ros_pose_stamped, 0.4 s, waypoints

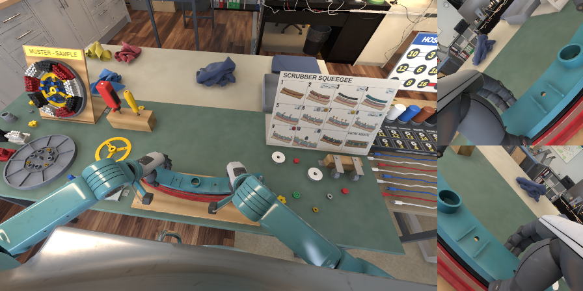R 340 -4 103, 4 2 -100, 98 21 5, 46, tips 15 16 124, 24 77 125, 7 77 125. L 339 234 104, 4 0 -100, -98 21 -4, 46, tips 15 -14 124, 25 -76 126, 6 -75 126. Base. Camera 102 10 651, 57 8 -82, 14 -99 0
right_pose: {position: {x: 0.3400, y: -0.0035, z: 0.1031}, orientation: {x: 0.627, y: 0.779, z: 0.020, w: 0.011}}
right_gripper: {position: 0.0464}
right_thumb: {thumb_x: 0.0153, thumb_y: 0.0159, thumb_z: 0.1244}
right_index: {index_x: 0.0242, index_y: 0.0771, index_z: 0.1255}
right_middle: {middle_x: 0.0065, middle_y: 0.0774, middle_z: 0.1251}
left_pose: {position: {x: 0.3394, y: 0.2340, z: 0.1041}, orientation: {x: -0.629, y: 0.777, z: -0.014, w: 0.016}}
left_gripper: {position: 0.0462}
left_thumb: {thumb_x: 0.0149, thumb_y: -0.0142, thumb_z: 0.1244}
left_index: {index_x: 0.0245, index_y: -0.0755, index_z: 0.1255}
left_middle: {middle_x: 0.0065, middle_y: -0.0754, middle_z: 0.1256}
base: {forward: 0.0000, left: 0.0000, turn_left: 0.000}

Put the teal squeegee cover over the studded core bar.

right_pose: {position: {x: 0.3395, y: -0.0035, z: 0.0926}, orientation: {x: 0.626, y: 0.779, z: 0.020, w: 0.011}}
right_gripper: {position: 0.0314}
right_thumb: {thumb_x: 0.0171, thumb_y: 0.0511, thumb_z: 0.1143}
right_index: {index_x: 0.0222, index_y: 0.0592, index_z: 0.1215}
right_middle: {middle_x: 0.0057, middle_y: 0.0603, middle_z: 0.1201}
left_pose: {position: {x: 0.3400, y: 0.2340, z: 0.0925}, orientation: {x: -0.628, y: 0.778, z: -0.014, w: 0.016}}
left_gripper: {position: 0.0315}
left_thumb: {thumb_x: 0.0158, thumb_y: -0.0423, thumb_z: 0.1184}
left_index: {index_x: 0.0232, index_y: -0.0619, index_z: 0.1226}
left_middle: {middle_x: 0.0061, middle_y: -0.0615, middle_z: 0.1217}
